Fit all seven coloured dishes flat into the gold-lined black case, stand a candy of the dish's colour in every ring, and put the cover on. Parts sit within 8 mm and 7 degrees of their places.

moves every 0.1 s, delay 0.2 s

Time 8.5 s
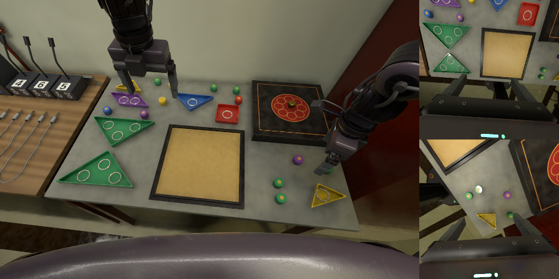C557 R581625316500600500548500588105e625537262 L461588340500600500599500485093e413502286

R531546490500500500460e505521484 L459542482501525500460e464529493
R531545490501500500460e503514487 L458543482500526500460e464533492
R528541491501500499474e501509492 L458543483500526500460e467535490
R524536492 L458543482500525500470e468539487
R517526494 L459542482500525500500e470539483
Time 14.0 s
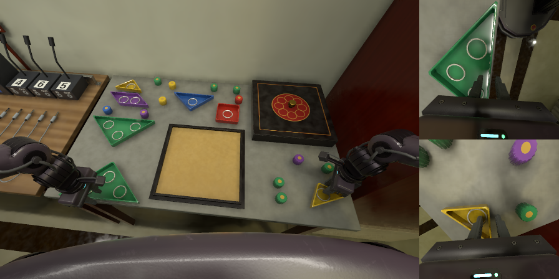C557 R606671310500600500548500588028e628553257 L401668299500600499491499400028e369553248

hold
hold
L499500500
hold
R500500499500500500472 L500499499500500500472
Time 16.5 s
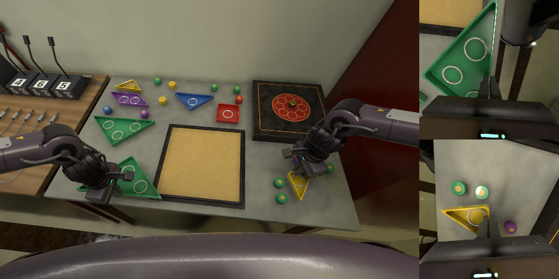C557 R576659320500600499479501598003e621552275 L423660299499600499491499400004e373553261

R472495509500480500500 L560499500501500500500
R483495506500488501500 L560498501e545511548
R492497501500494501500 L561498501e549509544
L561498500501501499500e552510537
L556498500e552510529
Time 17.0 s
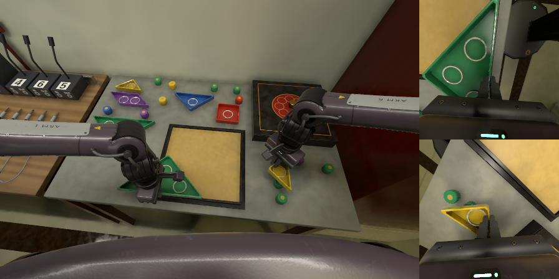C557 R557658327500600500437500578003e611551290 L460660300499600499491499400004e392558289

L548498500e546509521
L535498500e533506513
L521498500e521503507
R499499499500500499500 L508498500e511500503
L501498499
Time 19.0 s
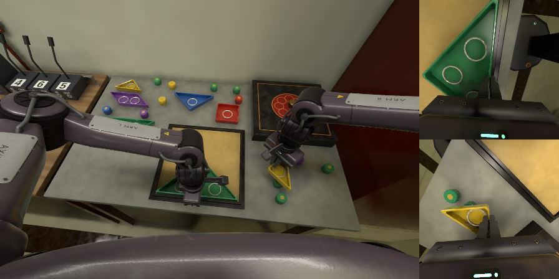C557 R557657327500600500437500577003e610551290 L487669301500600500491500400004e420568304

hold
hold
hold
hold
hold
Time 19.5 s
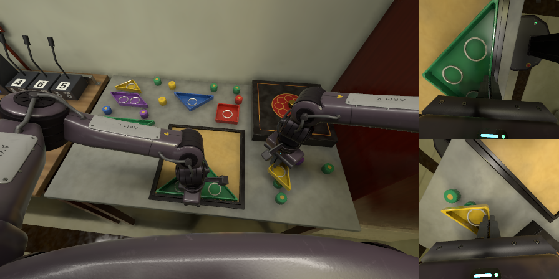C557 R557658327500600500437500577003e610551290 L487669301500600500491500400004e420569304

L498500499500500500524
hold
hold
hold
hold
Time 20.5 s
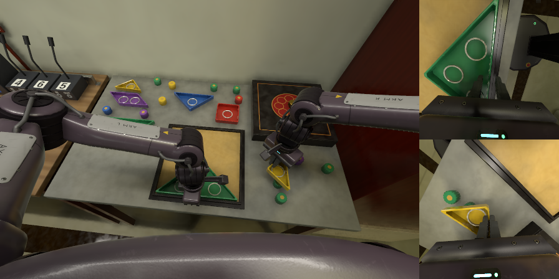C557 R555658327500600500437500577003e609552291 L487667301500600500491500400028e420568304

R448500494e467505527 L475496487
R444500494e460506528 L461499479
R446500494e460508524 L455499475
R451500494e461507520 L457498475
R462500495 L465497479
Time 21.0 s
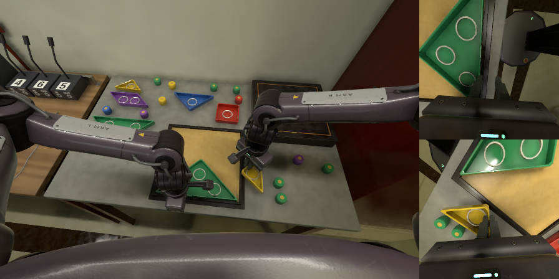C557 R533658324500600499437500577003e594554302 L476662295500600500491500400028e409565300

R475500497 L477496486
R487500498 L489496492
L497498496
hold
hold
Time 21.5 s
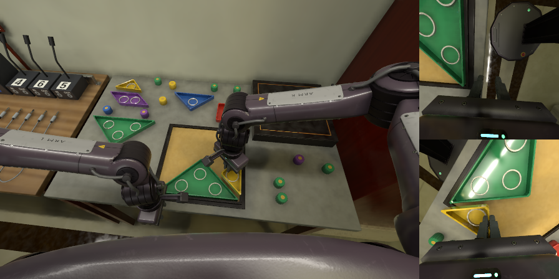C557 R515659323500600500437500577003e580557310 L460661286500600500491500400028e393562290

hold
hold
hold
hold
hold
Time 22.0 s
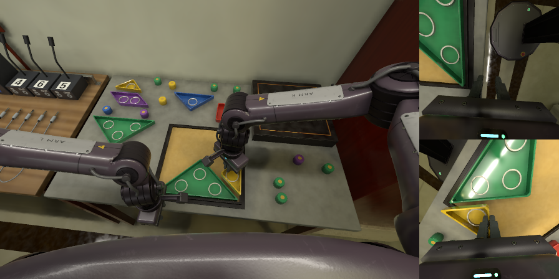C557 R515659323500600500437500577003e580557309 L460661286500600500491500400028e393562290

R500504500
R500510501 L501499499
R500514501
R500514500
R500512499
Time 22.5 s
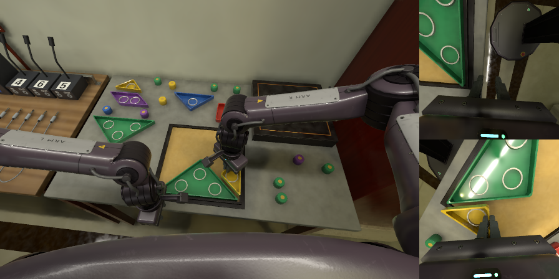C557 R515662323500600500437501577003e579559309 L460661286500600500491500400028e393562290

R500509498
R501506497
R502504496
R502502496
hold
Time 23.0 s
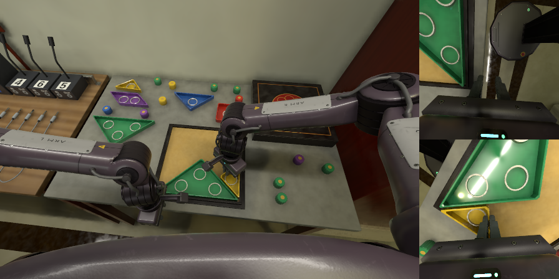C557 R515668323500600500437500577003e578562309 L460661286500600500491500400028e393562290

hold
hold
R501499499500500500525
hold
hold
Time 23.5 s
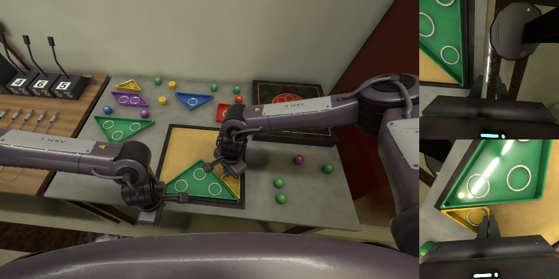C557 R515668322500600500437500577003e578563309 L460661286500600500491500400028e393562290

hold
hold
hold
R500499499
hold
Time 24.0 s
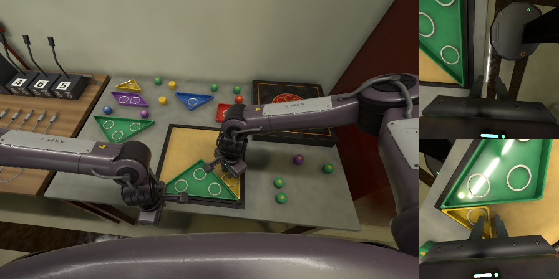C557 R515668322500600500437500577028e579563309 L460661286500600500491500400028e393562290

R500493500 L497500503e498496499
R500483499 L490500509e492493494
R500481502500497500500 L478499520e483488486
R499488508500491500500 L466499531
R499496517500482500500 L458499539
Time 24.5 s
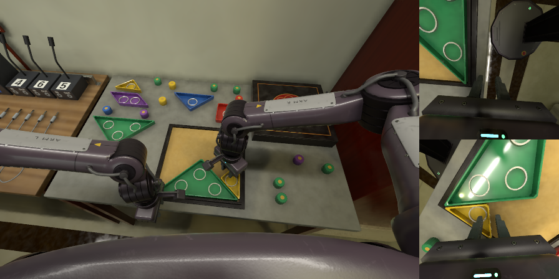C557 R515665322500600500437500577028e579561309 L458661288500600500491500400028e391560289

R498499528500472500500 L455499543
R498499535500465500500e482488506 L454499544
R498500537500462501500e477487507 L454499543
R499498536501463501500 L455499542
R499495533501465500500 L455499542
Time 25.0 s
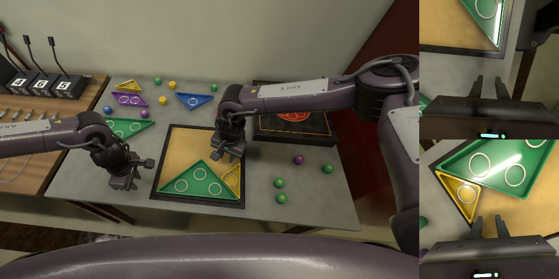C557 R514662337500600499408501538028e574556311 L433661312500600500491500400028e381554276

R500494526500472500500 L455499543
R500494517500482501500 L455499543
R500497508501490501500 L455499542e513498519
R501498503501496500500 L456498542
L458497541
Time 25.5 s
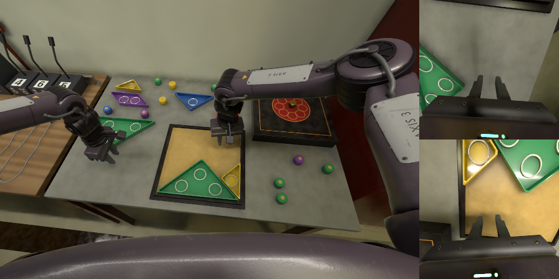C557 R513660351500600499401499488028e565551313 L407661336500600500491500400028e381553277

L460499537
L467499530
L479498520
L489498509
L497498502
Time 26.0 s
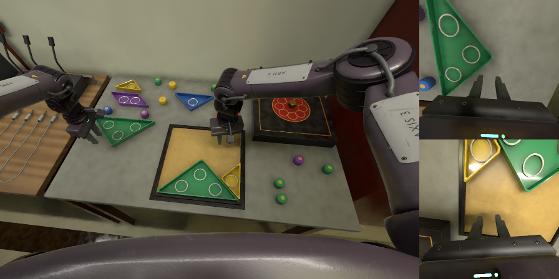C557 R513660352500600500401500486028e564550313 L385661356500600500490500400028e392555289

hold
hold
hold
hold
hold
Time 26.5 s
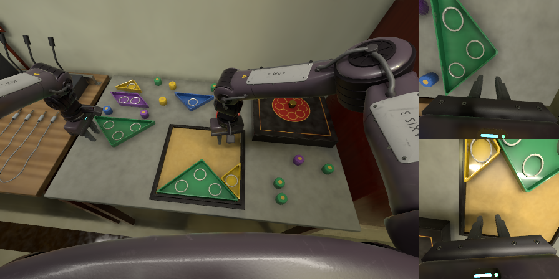C557 R513660352500600500401500486028e564550313 L383661358500600500491500400028e395556292

R502500498
hold
hold
R502499499
hold
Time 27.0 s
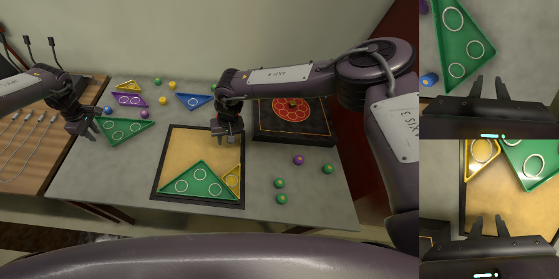C557 R514661352500600500401500486028e564550313 L383661358500600500491500400028e395556291

hold
B504502497
B511504492
L501500499 B519507486
B526510481
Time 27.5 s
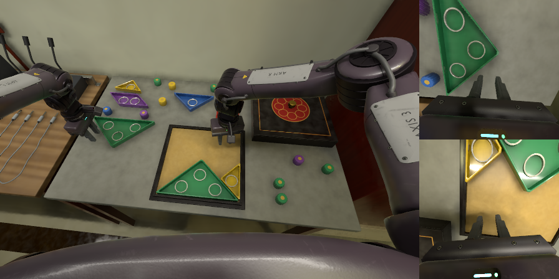C557 R514660352500600500401500486028e564551314 L383661359500600500491500400028e394557292

B532513476
B536515473
B540516470
B542516469
B542516468
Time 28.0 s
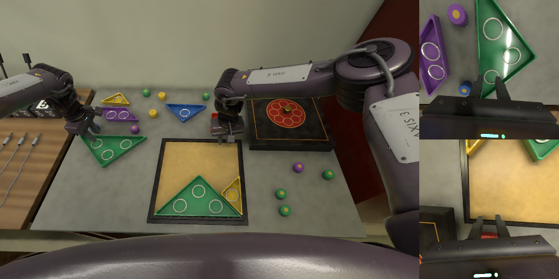C557 R514661352500600500401500486028e564551312 L383661358500600500491500400028e396557288

B541515469
B539515470
R501499498 B535514473
B531512477
B525509482
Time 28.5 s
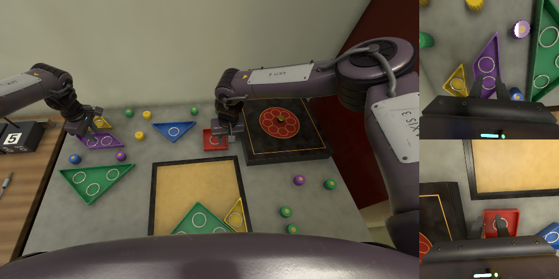C557 R514661351500600500401500486028e565550313 L384661358500600500491500400028e395556291

B518507487
B510504492
hold
hold
hold
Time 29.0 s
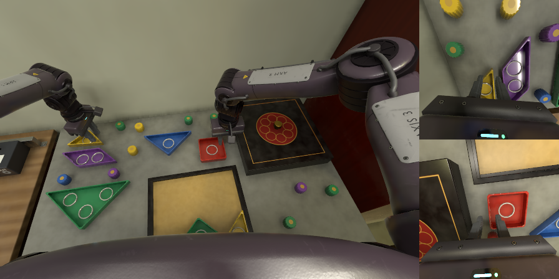C557 R514661351500600500401500486028e565550312 L384661357500600500491500400028e394556289

hold
hold
hold
hold
hold
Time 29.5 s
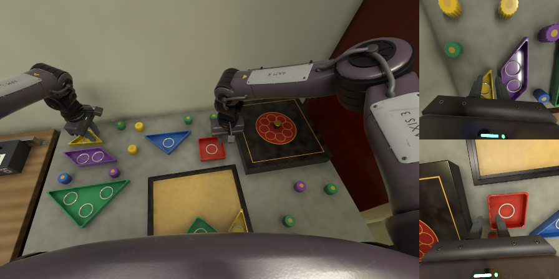C557 R514661352500600500401500486028e564551313 L383661358500600500491500400028e395557291

L498498495500494500500
R501499500 L494498493500487499500
L489499491500477497500
L486499489501467496500
L486498489501463497500
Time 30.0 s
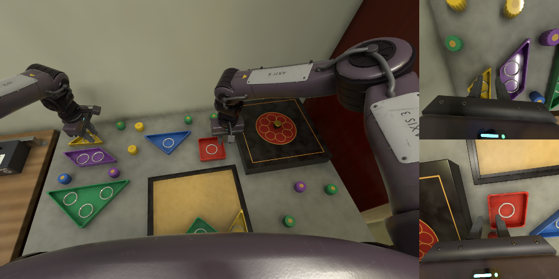C557 R514660352500600500401500486028e564550313 L381661357501600500505500400028e393557290

R501499498501500501500 L488498490501462497500
L490498494502461497500
L492498496503461497500
L493498499503462497500
L494498502503462498500
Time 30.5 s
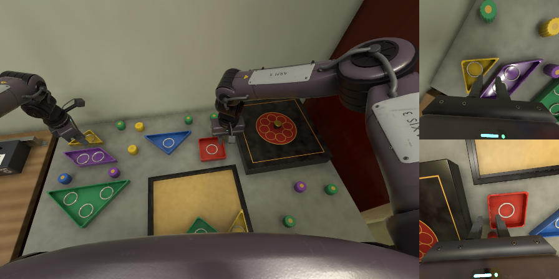C557 R514661352499600501401499486028e565550313 L374661353506600505565500424028e387560283

L496498504504461499500e496503494
L499498506505461499500
L500497508504461499500
L502498510504461500500
L504498513504461501500
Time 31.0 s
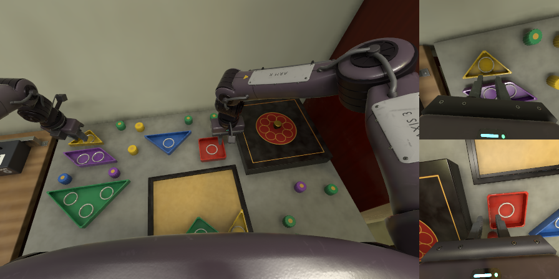C557 R514661352499600501401499486028e565551313 L371661356501599516600500496028e382562276

L506498514504462501500
L508498514503465502500
R501499499 L508498514503469502500
L507498510502477502500
L504498505501485501500
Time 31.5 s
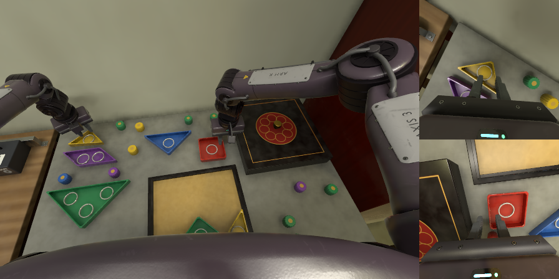C557 R514661352499600501401499486028e565551313 L373660364486597518578500562028e386567280

L502498502501493501500
hold
hold
hold
R501508499 L501508499
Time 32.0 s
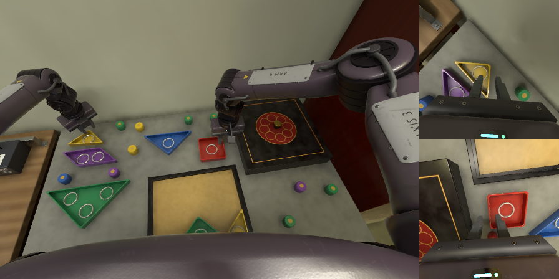C557 R514661352499600501401499486028e565551313 L374660367480597516564500576028e390568284

R501517499 L501517500
R501521499 L501519499e513507511
R501518499500500499500 L501516499
R501513498 L501511499
R501508499 L501508498
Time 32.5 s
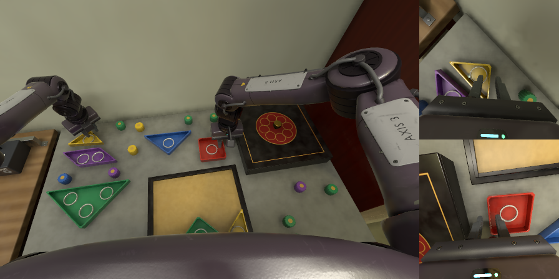C557 R514668352499600500401499486028e563555313 L374667367480597516565500576028e393570286

hold
hold
R502499499
hold
hold
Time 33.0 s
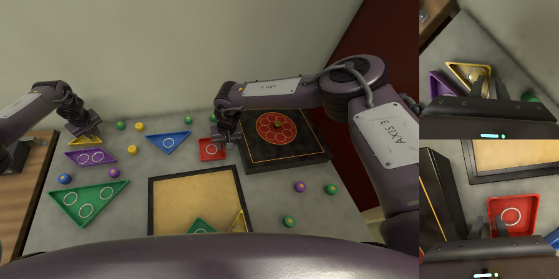C557 R514671352500600500401500486028e561557313 L374671367481597516565500576028e395572287

L501499498500499500500
R501499499500500501472 L501499497500499500472
hold
R501499498500500500500
hold
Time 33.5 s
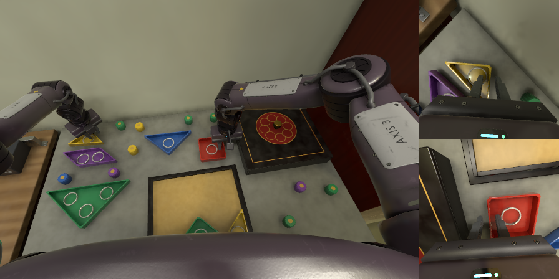C557 R514671352499600500401499486028e562557313 L374671367480597516564500577028e395572287

hold
hold
R501493499 L501492499
R501483499 L502481499500501500500
R501472499 L502473498
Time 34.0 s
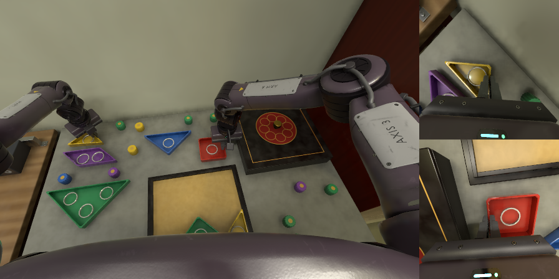C557 R514671352500600500401500486003e562557313 L374671367480597516564500577003e395572287

R501465498 L501471497
R503469494500499500500 L505478495500503500500
R507481488500496500500 L513489491500509500500
R513490478500493501500 L525497484500519500500
R520494466500489500500 L538499475500530500500
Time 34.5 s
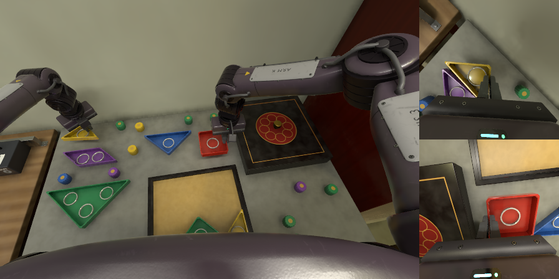C557 R515657350500600501401500484003e566549313 L376659366481597517568500574003e390567284

R525497456500486500500e530489491 L548498467500536500500
R526498453500485501500e530489490 L552498463500540500500e484493478
R527499451499484501500e533497487 L553498464500542500500e488491481
R527499452499484500500e535504485 L554499465500542500500e492494486
R528500452499484500500e536509482 L554501463499542500500e495497491
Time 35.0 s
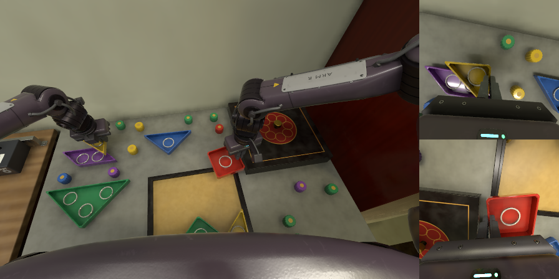C557 R526654330500600501408500461003e582542309 L399658351495597525598500519003e378564270

R527499453499484500500e537510478 L554499463500541500500
R526500453499484500500 L554498463500541499500
R524501457500486500500e530511477 L552499462500542500500
R519503465500489500500 L552499462500542500500
R513507476499492501500 L552499462500541500500
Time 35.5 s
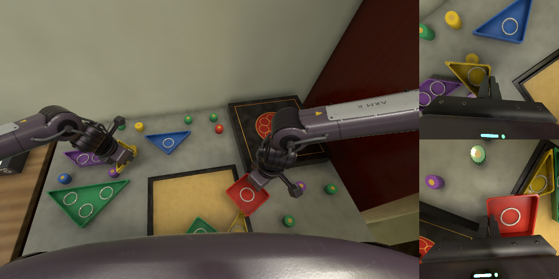C557 R541655304500600500424500435003e602546298 L428659331515597521581500442003e374562263

R508508487499495501500 L551500462500542500500
R504504494 L551500461500542500500
Re502506498 L550499461500541500500e519507530
L549498461500541500500e525507535
R500499499 L548498462500540500500e530508537
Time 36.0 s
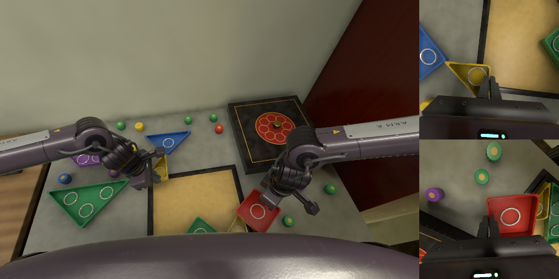C557 R546658295499600500432499427003e610550291 L457659310525597504513500401003e379565270

L544498465500537500500
L535499472500530500500
L524499481500520500500
L513499489500511500500
L504499495500505499500
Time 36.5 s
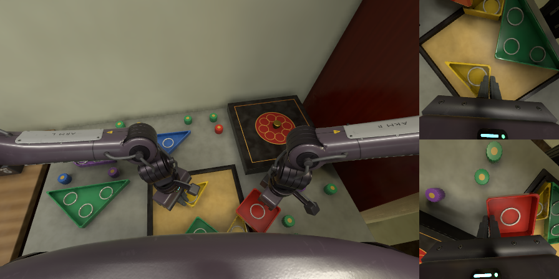C557 R546658295499600500432499427003e610550290 L480659292522597487448500415003e394569289

hold
hold
hold
L500499499
hold
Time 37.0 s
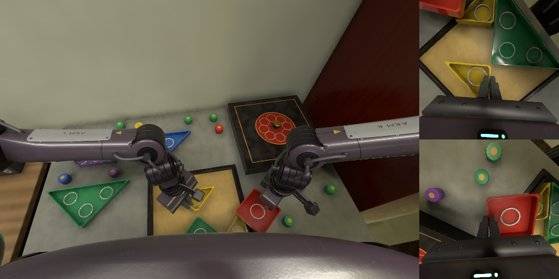C557 R546658295499600500432499427003e610550290 L482659290521597485442500419003e398570292

R499499499 L499499499
R498499499
hold
hold
hold
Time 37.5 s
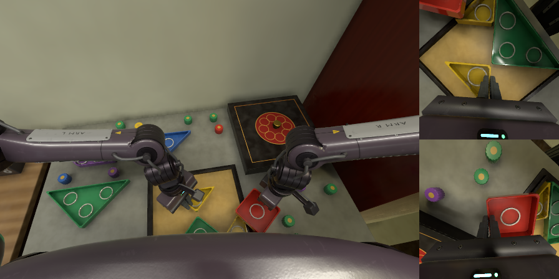C557 R545658295499600500432499427003e610551291 L482659290521597485442500418003e398570291

L500505500
L500511500
L500514499
L499514499
L499512499
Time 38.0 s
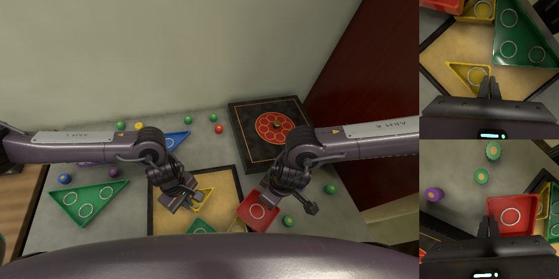C557 R545658295499600500432499427003e610551291 L482662291521597485442500418003e398571291

L500510499
L500507499
L500504499
hold
hold
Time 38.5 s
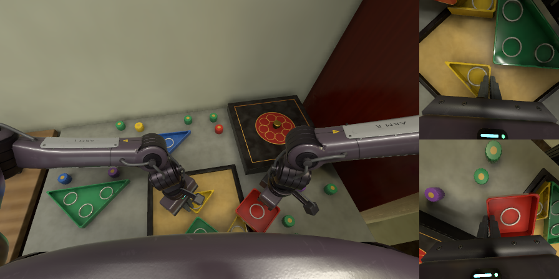C557 R546658295499600500432499427003e610551291 L482668291521597485442500418003e399575291

hold
L500500499500500501525
hold
L499499499
hold
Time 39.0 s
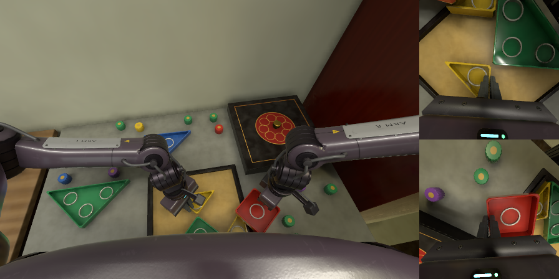C557 R546658295499600500432499427003e610551291 L482669291520597485442500418003e400575291

hold
hold
hold
hold
R500498499 L500494499
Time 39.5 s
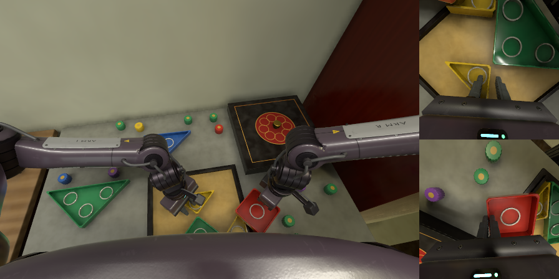C557 R546658295499600500432499427003e610551291 L482668291520597485442500418028e400575291

L500483499
R499498498 L497481500500503500500
R499498498500500499500 L492488503501508500500
L484496507501518501500
L475499512502528502500e500484506
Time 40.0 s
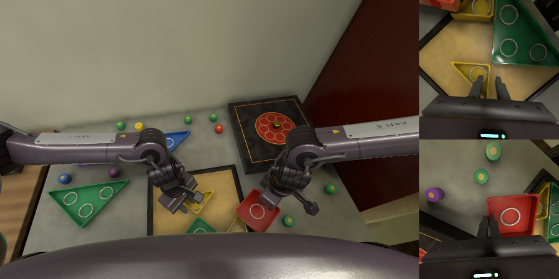C557 R545658295499600500432499427003e610550291 L481663291520597485439500421028e398572291

L469500515503534502500
L467500516504537502500
L466500516504538502500
L467499517504538501500
L467500517504539500500
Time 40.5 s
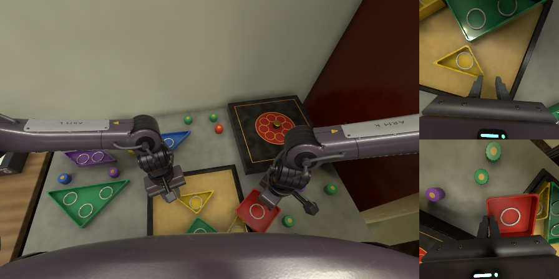C557 R545657295500600500432500427003e609550291 L468662298508598482408500461028e397565293

L467501517504539500500
L468501518504538499500e493486496
L468501518504538499500e491486494
L468500518504539498500e487486490
L469499517503539497500
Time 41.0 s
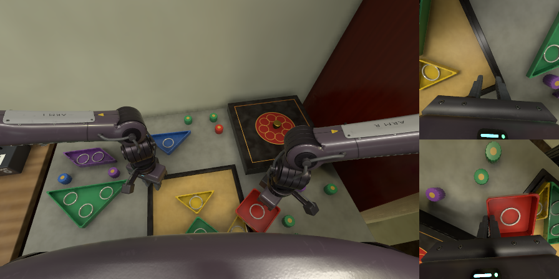C557 R546658295500600500432500427003e609550291 L448663309496599489409500541028e393557291

L469497518503538497500
L469496517503538497500
L472496516502537496500
Re500500500 L474496515501534497500e488500485
L479496512501528498500
